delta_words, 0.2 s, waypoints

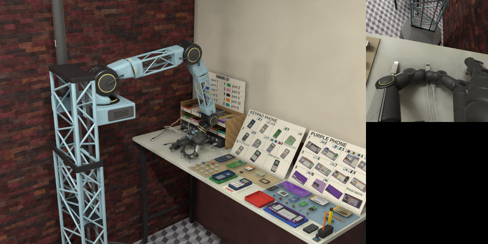R 24 1054 2300, -54 80 -28, -64 -17 75, 0, tips 0 -13 157, 30 98 175, 0 5 157, -30 116 164. Camera 1063, 0 34 94, 100 -1 0

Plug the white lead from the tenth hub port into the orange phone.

R left 5 down 2 near 6 tipnear 1t500505498i500497502m500494498r500492506
